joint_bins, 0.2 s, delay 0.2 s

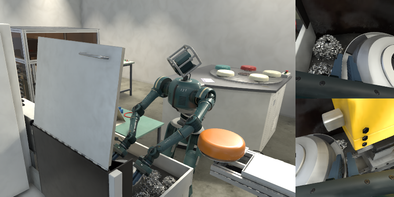R joints 58 4 -81 45 1 -45 -97, 708 -56 862, 84 -5 -54, -6 -100 -1, 13. L joints 77 22 -118 52 35 -24 -99, 725 212 868, 77 -2 -64, -5 -100 -4, 13. Torso joints 460. Base. Camera 1414 1055 1747, -65 -69 -32, -74 67 3

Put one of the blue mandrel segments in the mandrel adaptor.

128 148 129 177 132 99 124 31 139 147 132 170 113 104 139 31 128 128 128 128
